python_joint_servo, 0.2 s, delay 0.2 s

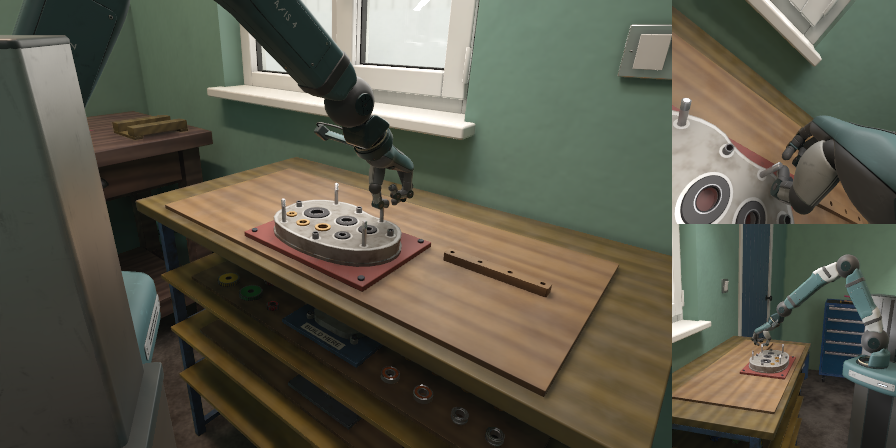R joints 67 20 113 10 0, 284 -502 79, 0 0 -100, 38 -92 0, 2, tips 15 35 105, 18 62 108, 7 44 74. Torso joints 552. Base. Camera -421 -224 385, 89 -22 -41, -24 -97 1
arm.servo_j([1.177, 0.347, 1.975, 0.174, 0.001])
arm.gripper.move(0.002)
arm.move_thumb(0.015, 0.035, 0.105)
arm.move_index(0.018, 0.062, 0.108)
arm.move_middle(0.007, 0.044, 0.074)
torso.move(0.552)
base.move(0.000, 0.000, 0.000)

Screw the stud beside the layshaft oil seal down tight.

arm.servo_j([1.167, 0.329, 1.998, 0.170, 0.002])
arm.gripper.move(0.007)
arm.move_thumb(0.019, 0.031, 0.106)
arm.move_index(0.018, 0.062, 0.107)
base.move(0.000, 0.000, 0.001)
